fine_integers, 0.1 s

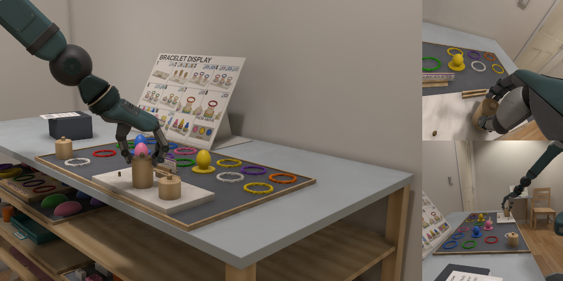R 475 145 884, 2 28 -96, 100 -8 0, 36, tips 15 20 124, 24 69 125, 6 73 125. Base. Camera 551 -781 1135, 7 97 -23, 100 -7 0
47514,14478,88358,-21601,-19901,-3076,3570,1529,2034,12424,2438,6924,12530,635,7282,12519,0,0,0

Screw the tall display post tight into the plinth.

47513,14105,88336,-21643,-19812,-3047,3966,1529,1734,12424,2438,7224,12530,635,7582,12519,-3,0,1
